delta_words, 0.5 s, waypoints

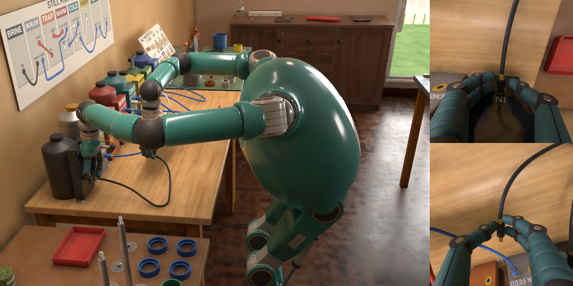R -240 735 1372, -6 100 -4, -38 -6 -92, 7, tips 0 -14 145, 12 9 147, -12 11 147. L -422 752 1249, -9 100 1, -12 0 -99, 24, tips 0 21 146, 12 -20 147, -12 -20 146. Base. Camera 821, -1 45 89, 100 2 0

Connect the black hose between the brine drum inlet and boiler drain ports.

R right 0 tipaway 0 close 7t500525487i500480490m500480491 L right 5 up 17 near 1 cw 1 open 2t500501500i500498500m500498500 B500500500
